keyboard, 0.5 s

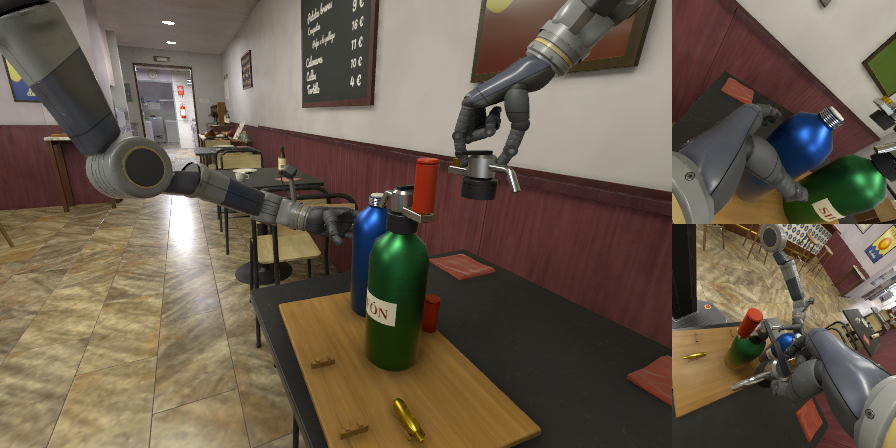R 215 55 478, 0 100 0, -90 0 45, 19, tips 15 23 124, 16 70 125, 7 45 63, -10 43 56, -22 42 51. L 63 235 638, 62 21 -76, -78 0 -63, 96, tips 15 20 119, 21 -113 120, 4 -113 121, -13 -114 118, -28 -111 98. Base. Camera 409, 1 32 95, 100 -2 0

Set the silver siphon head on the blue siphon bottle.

R> a58 r25 w77 e21 x15
